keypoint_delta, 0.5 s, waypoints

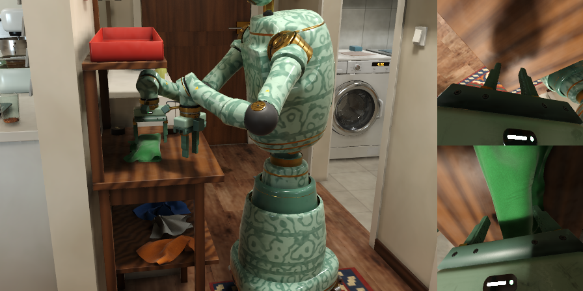R -244 505 1592, 0 100 -1, -98 0 -19, 91. L -89 483 1396, -1 100 0, 57 0 82, 39. Base. Camera 1324, 0 31 95, 100 0 0

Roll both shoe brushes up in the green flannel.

R500512500500501499500501499 L506500499497501502503501498 B500500500
